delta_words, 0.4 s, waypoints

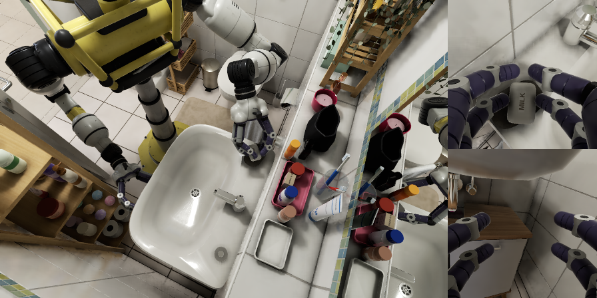R -395 1229 296, 64 7 -76, -72 -27 -63, 103, tips 29 -65 235, 29 64 234, -29 64 234, -29 -64 234. L 153 921 435, 23 71 -67, -94 -1 -33, 12, tips 29 21 231, 29 -17 231, -29 -36 235, -29 36 235. Camera 1902, 1 90 43, 100 -1 0

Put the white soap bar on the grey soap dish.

R right 0 tipaway 0 open 1t500500500i500500500m500500500r500500500 L right 1 down 1 away 1 tipaway 1 close 1t500501501i500500500m500516495r500484495
